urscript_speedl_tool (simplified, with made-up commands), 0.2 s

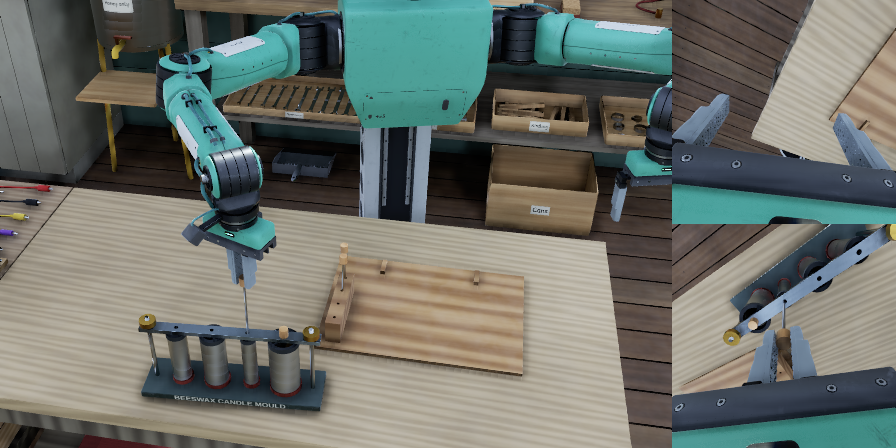R -160 877 1054, 0 100 1, -86 0 51, 15. L 567 875 1234, 0 100 0, -100 0 -8, 110. Camera 1923, 0 59 81, 100 1 0

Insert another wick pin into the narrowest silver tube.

right: speedl(in_tool([0.001, 0.001, 0.014, 0.00, 0.00, 0.00]), a=5)
right: rq_move(255)
left: speedl(in_tool([0.000, 0.000, 0.000, 0.00, 0.00, 0.00]), a=5)
left: rq_move(0)
